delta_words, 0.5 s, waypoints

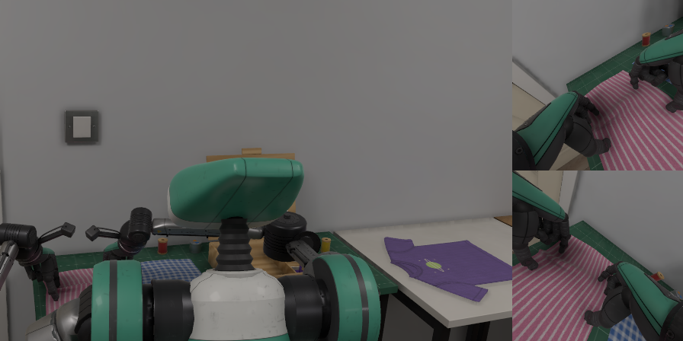R -307 708 1323, -10 99 -7, -48 1 88, 41, tips 14 10 124, 14 90 125, 6 44 74, -10 40 66, -21 39 60. L -429 707 1285, 27 96 7, 24 0 -97, 33, tips 15 -13 125, 15 -78 126, 6 -44 74, -10 -40 66, -21 -39 60. Base. Camera 1502, 2 28 96, 100 -8 0

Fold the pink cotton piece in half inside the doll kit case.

R left 4 down 6 tipaway 0 close 41t504541489i505456491m500500497r500500498l501500497 L right 1 down 7 away 1 tipaway 0 close 19t499484500i500510498m500500500r500500500l500500500 B500500500
